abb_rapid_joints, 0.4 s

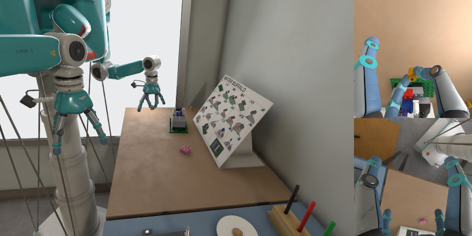R joints 46 53 -71 134 58 -89 -3, 272 -201 203, 0 1 -100, 0 100 1, 126, tips 0 -73 123, 72 0 123, 0 72 123, -72 0 123. L joints -11 8 -5 121 8 -109 -24, 269 297 101, 1 -1 -100, -87 49 -1, 8, tips 0 9 121, 76 0 122, 0 -13 122, -81 0 120. Torso joints 617. Base. Camera 624 -567 478, -22 88 -42, 96 27 6
T_ROB_R: MoveAbsJ [45.8,53.3,-71.0,134.2,58.4,-88.6,-2.6], vmax, fine, tool0;
T_ROB_R: g_MoveTo 126.1;
T_ROB_R: Set_thumb [0.0,-72.6,123.2];
T_ROB_R: Set_index [72.4,0.0,123.3];
T_ROB_R: Set_middle [0.0,72.4,123.3];
T_ROB_R: Set_ring [-72.4,0.0,123.3];
T_ROB_L: MoveAbsJ [-10.7,7.9,-5.1,120.7,7.8,-109.0,-23.6], vmax, fine, tool0;
T_ROB_L: g_MoveTo 8.5;
T_ROB_L: Set_thumb [0.0,9.1,121.4];
T_ROB_L: Set_index [75.8,0.0,121.8];
T_ROB_L: Set_middle [0.0,-12.8,122.4];
T_ROB_L: Set_ring [-80.9,0.0,119.6];
Set_torso [616.9];
Set_base [0.0,0.0,0.0];

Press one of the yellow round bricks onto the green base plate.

T_ROB_L: MoveAbsJ [-4.6,7.4,9.6,111.1,8.8,-107.3,-14.0], vmax, fine, tool0;
T_ROB_L: g_MoveTo 0.0;
T_ROB_L: Set_thumb [0.0,-17.4,99.9];
T_ROB_L: Set_index [76.0,0.0,121.6];
T_ROB_L: Set_middle [0.0,26.2,84.4];
T_ROB_L: Set_ring [-78.4,0.0,120.9];
Set_base [-0.1,0.0,0.0];
